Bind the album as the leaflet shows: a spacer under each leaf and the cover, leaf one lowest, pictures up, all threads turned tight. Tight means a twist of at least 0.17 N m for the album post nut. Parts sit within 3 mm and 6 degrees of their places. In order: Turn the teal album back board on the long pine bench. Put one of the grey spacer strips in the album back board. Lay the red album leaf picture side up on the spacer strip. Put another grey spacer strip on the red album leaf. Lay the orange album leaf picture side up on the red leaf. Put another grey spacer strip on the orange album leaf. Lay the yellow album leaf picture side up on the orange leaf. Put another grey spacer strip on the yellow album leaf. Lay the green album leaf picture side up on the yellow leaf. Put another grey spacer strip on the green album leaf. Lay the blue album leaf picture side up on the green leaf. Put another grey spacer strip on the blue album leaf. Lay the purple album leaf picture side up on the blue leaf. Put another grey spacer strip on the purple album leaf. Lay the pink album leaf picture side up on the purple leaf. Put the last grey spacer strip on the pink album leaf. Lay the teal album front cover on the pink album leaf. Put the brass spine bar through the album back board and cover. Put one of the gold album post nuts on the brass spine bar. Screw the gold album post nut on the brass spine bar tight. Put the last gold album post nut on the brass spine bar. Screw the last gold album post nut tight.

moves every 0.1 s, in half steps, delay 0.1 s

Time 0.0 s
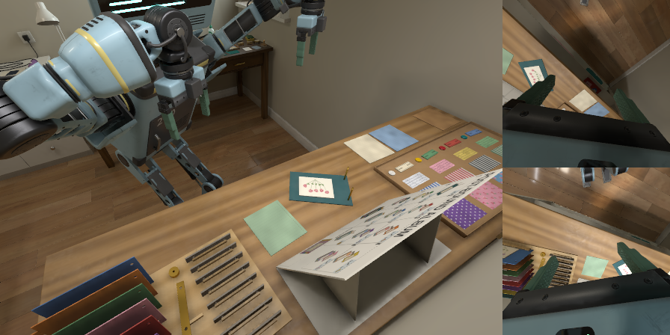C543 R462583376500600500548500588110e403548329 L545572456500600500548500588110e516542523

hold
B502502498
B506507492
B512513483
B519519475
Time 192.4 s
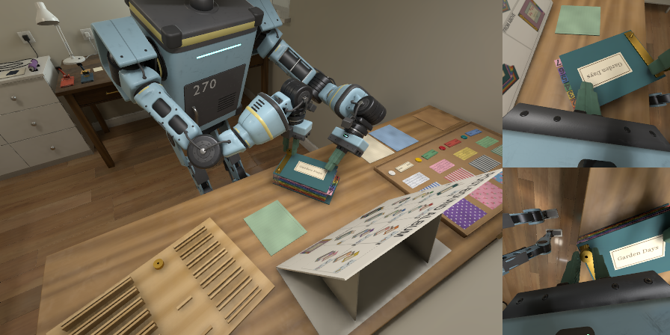C543 R531634410500600500580500440022e466608379 L559635387445572458454517587000e567611483

hold
R501500498498450500510e503450456
R501500498498402500509e507398422
R499500496500388502500e509386430
R497500497502388501500e504422460
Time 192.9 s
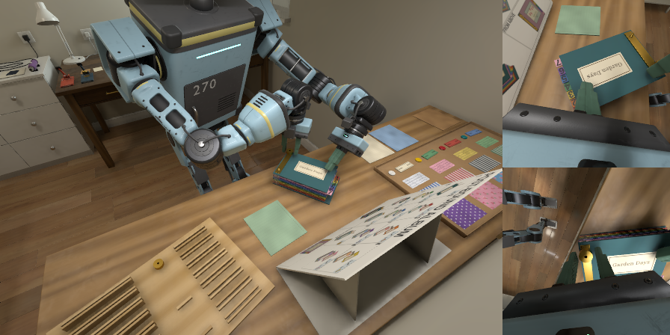C543 R531634410500600499598499483031e467591368 L559635387445572458454517587000e567611483

R499500496502388501500
R500500500502386501500
R502502500500386502500e502476491
R502500500500386500500
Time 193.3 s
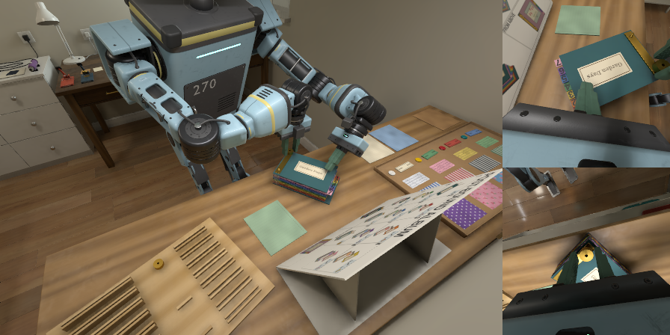C543 R531635410500600500577500564031e468584365 L559635387445572458454517587000e567611483

R501500498502388500500 L500506500
R500500498500388502500
R500500500500386502500e503478497
R500500502500386502500
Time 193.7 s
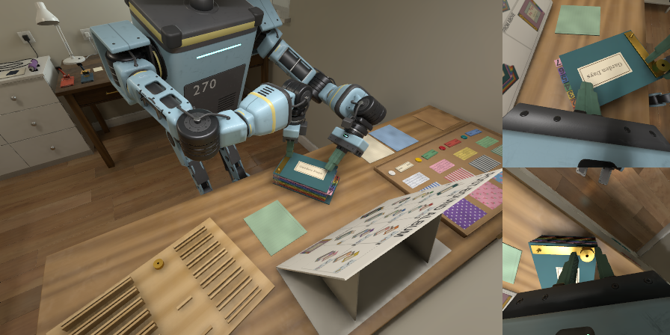C543 R531635409500600500501500600031e468580364 L559635387445572458454516587000e567611483

R501500498500386500500
R500502500502386500500 L500508500
R500500500502388500500e501482496
R500500500500388500500
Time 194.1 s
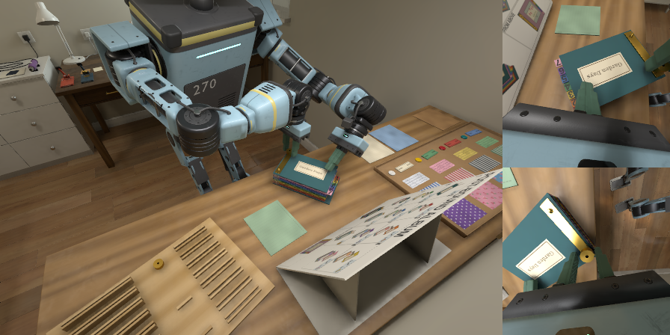C543 R531635409500600500425500566031e468577363 L559635387445572458454516587000e567611483

R500502498500386502500
R502502500500386502500
R502500500500386500500e504486499
R500500500500386500500
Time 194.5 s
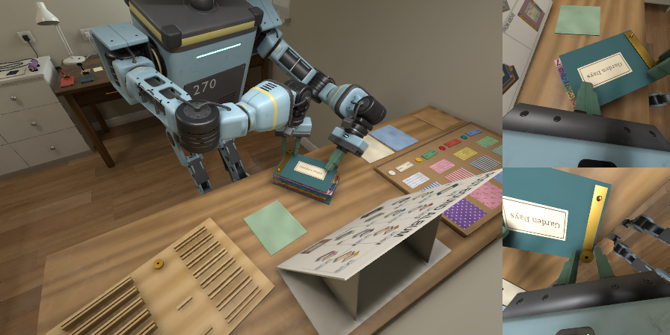C543 R531635409500600500401500485031e469574363 L559635387445572458454516587000e567611483

R500500498500388500500
R501500498502388500500e502488500
R500502500500386502500 L500506500
R500502500500386502500
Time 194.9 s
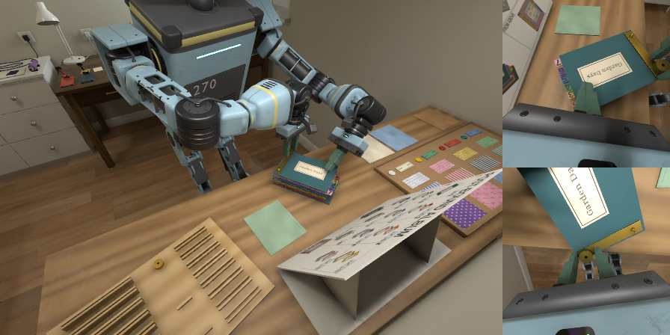C543 R531635409500600500447500415031e469572363 L559635387445572458454516588000e567611483

R500500500502386500500e502490500 L500508500
R501500498502394500500
R501500498500434500500
R500502500500486500469
